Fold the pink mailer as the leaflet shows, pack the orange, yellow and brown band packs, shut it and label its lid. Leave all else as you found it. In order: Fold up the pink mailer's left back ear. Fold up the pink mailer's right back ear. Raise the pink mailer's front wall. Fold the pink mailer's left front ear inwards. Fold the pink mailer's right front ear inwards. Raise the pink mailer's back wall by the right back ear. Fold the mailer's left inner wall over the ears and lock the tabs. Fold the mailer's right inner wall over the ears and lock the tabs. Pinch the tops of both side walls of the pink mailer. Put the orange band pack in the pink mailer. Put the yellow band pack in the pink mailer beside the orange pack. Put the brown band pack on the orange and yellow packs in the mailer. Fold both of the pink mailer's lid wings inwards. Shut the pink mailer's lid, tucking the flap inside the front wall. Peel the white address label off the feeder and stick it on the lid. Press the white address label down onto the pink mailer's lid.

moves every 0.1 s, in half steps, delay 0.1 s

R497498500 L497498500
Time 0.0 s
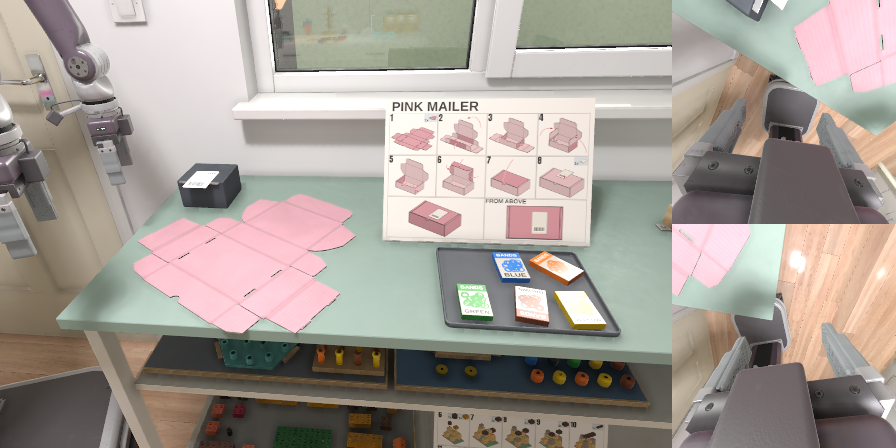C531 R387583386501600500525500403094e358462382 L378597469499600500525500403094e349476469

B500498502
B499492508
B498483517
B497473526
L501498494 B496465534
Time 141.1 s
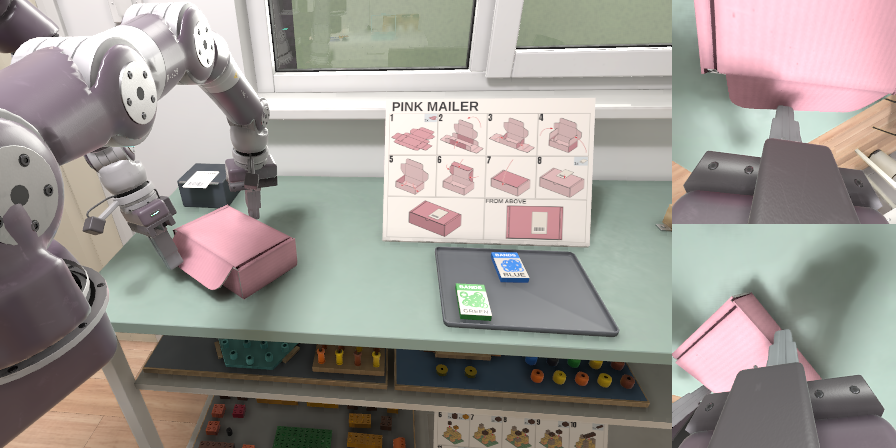C531 R450616453489599511593506536000e449520390 L420622414527596491571474434000e387502398

R494516489 L504522505
R494520489 L501528502
R495522491 L501534502
L506516508
hold
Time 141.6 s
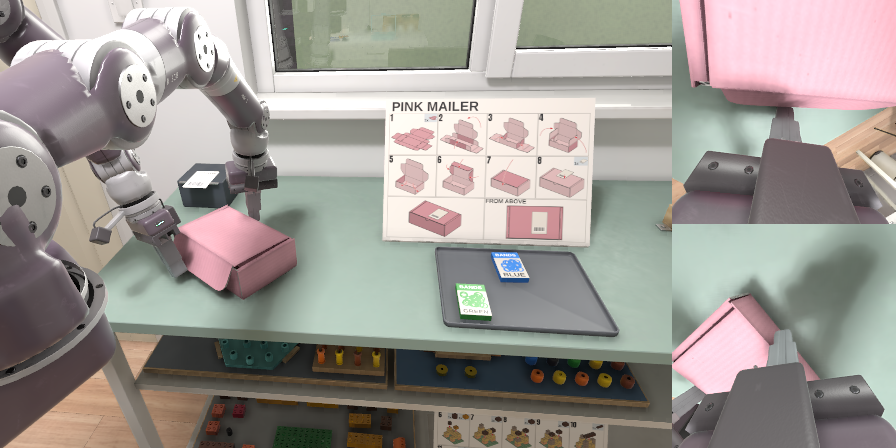C531 R450618453489599511593506536000e449521390 L420627415527596491570474434000e388507400

R494506489
hold
hold
R496508493 L504488502
L504480502503500497500
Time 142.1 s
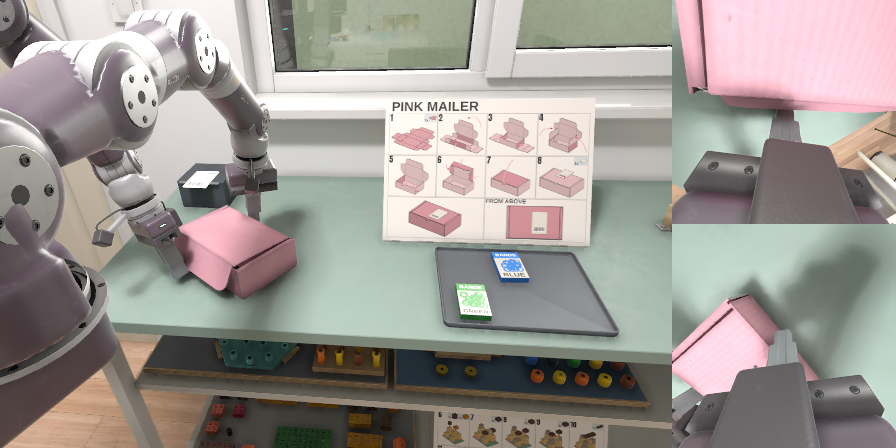C531 R450619452489599511593506536000e449521390 L420628415527596491571474434000e388508400

R496510493 L504474505
R496510493 L504472505503500497500
R496510493 L506468508
R496510493 L507466505
L508464506
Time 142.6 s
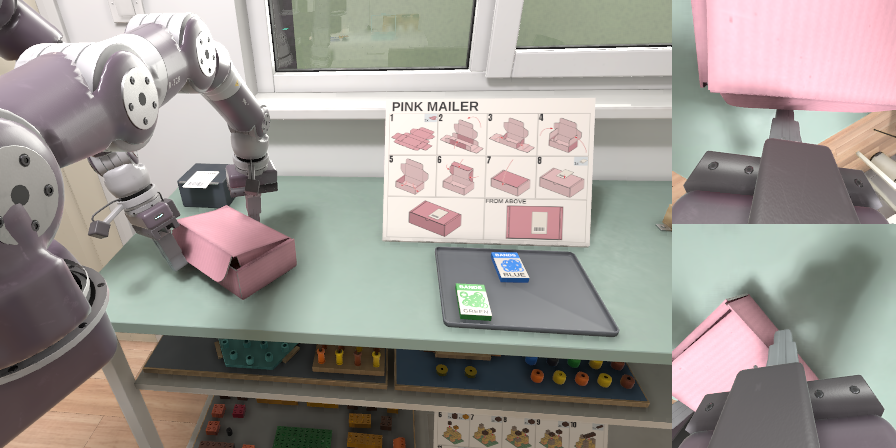C531 R450619453489599511593507536000e449522390 L421623415528596492570474433000e387503398

R496508493 L508466506
L509466508
R496508493 L509470508
L510476510
L513480513
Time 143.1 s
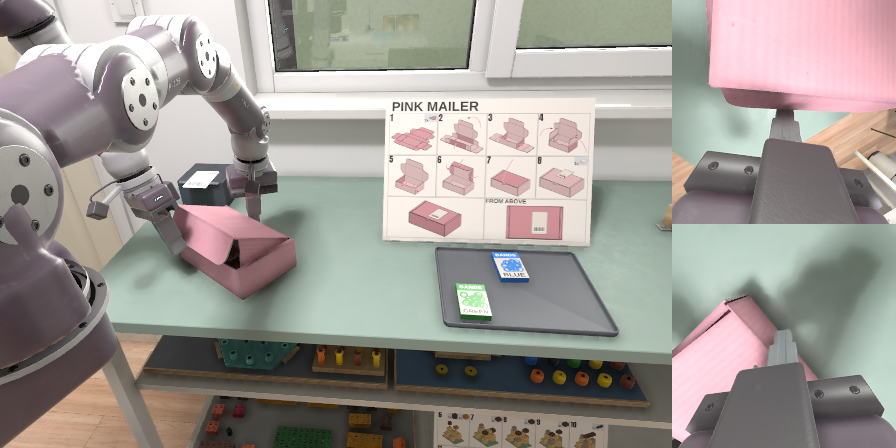C531 R450620452489599511593507536000e449523390 L422615417528596493570474434000e387496398

L513486515
L513492515
L514496514
R498504494 L514498514
L510504510502500496500
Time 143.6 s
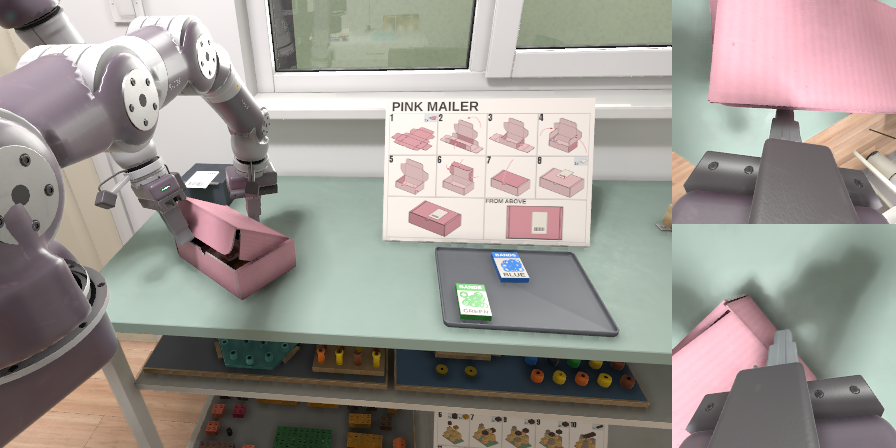C531 R450620452489599511593507536000e449523390 L425612420528596492570474434000e388495400

L507510505501500492500
L501514502501500492500
R499504496 L500518500
R503500500 L500514500502500499500
R509494505 L500514500
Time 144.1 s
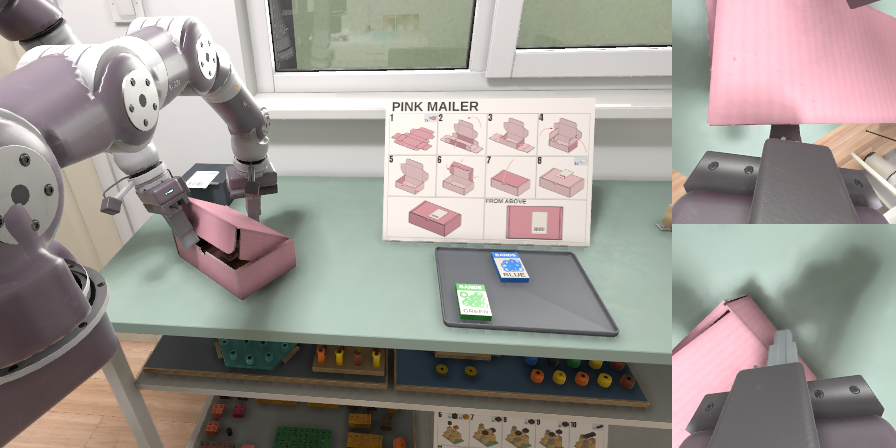C531 R450620452489599511593507536000e449523390 L427615422533594493569471433000e387499400

R509478508 L500514500500500500500
R509462508
R507448499
R507440486
R511436460
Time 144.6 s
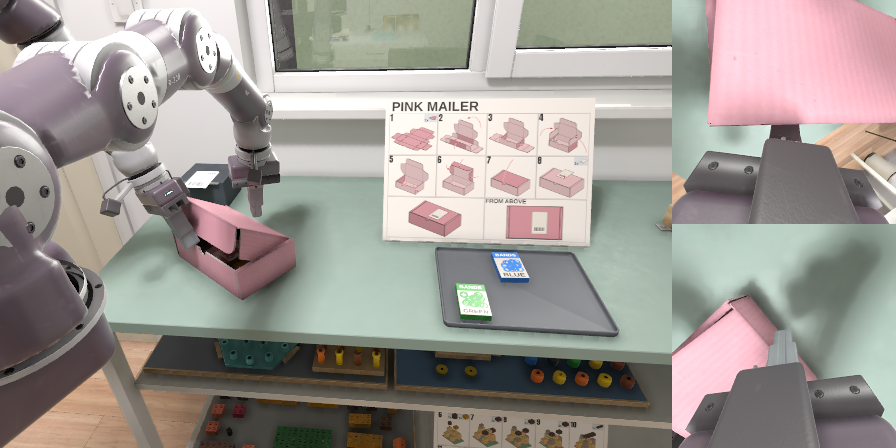C531 R452613453489599510593507536000e450520389 L427615422534594493568471433000e387500400

R512440433
R500450415497500500500
R485464406495500497500 L499512498501500502500
R476476414493500495500
R472486428493500495500 L500512500501500502500
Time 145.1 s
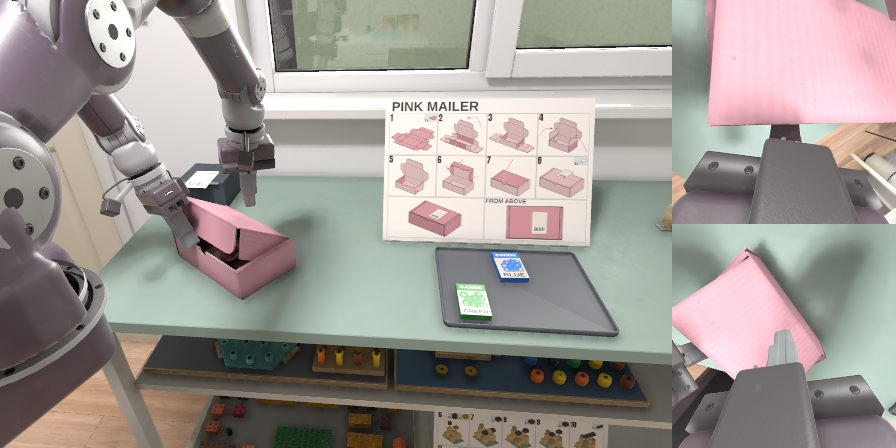C531 R452599436490599510593506535000e450494382 L427615422534594493568471433000e387500400

R476504452 L500512500503500500500
R485520476 L500512500504500499500
R491524489
R492526491 L499512498500500500500
R494524492
